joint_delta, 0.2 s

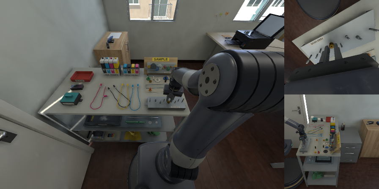R joints 6 17 103 0 59 4, 412 -36 66, 0 1 -100, 19 98 1, 18. Torso joints 422. Base. Head 0 50. Camera 18 153 594, 64 0 -77, 0 -100 0

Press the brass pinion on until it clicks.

R500498495500509501482 B500500500
